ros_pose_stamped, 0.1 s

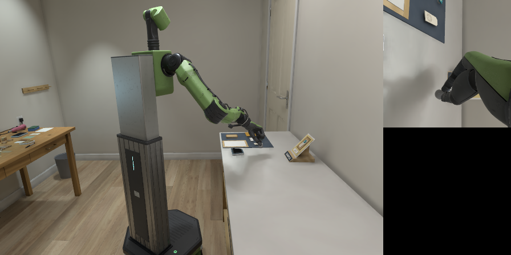R 356 -506 78, -19 -58 -79, 98 -18 -10, 0, tips 11 33 125, 17 49 125, 6 45 64, -10 42 57. Base. Camera -898 -1046 561, 74 62 -27, 63 -77 -4
pose: {position: {x: 0.3561, y: -0.5056, z: 0.0777}, orientation: {x: 0.716, y: 0.620, z: -0.275, w: 0.166}}
gripper: {position: 0.0000}
thumb: {thumb_x: 0.0107, thumb_y: 0.0332, thumb_z: 0.1252}
index: {index_x: 0.0170, index_y: 0.0488, index_z: 0.1248}
middle: {middle_x: 0.0063, middle_y: 0.0449, middle_z: 0.0643}
ring: {ring_x: -0.0101, ring_y: 0.0423, ring_z: 0.0570}
base: {forward: 0.0000, left: 0.0000, turn_left: 0.000}

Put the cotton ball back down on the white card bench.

pose: {position: {x: 0.3251, y: -0.5454, z: 0.0769}, orientation: {x: 0.744, y: 0.577, z: -0.296, w: 0.163}}
thumb: {thumb_x: 0.0160, thumb_y: 0.0459, thumb_z: 0.1223}
index: {index_x: 0.0185, index_y: 0.0402, index_z: 0.1217}
middle: {middle_x: 0.0063, middle_y: 0.0450, middle_z: 0.0642}
ring: {ring_x: -0.0101, ring_y: 0.0423, ring_z: 0.0569}
base: {forward: -0.0001, left: 0.0000, turn_left: 0.000}
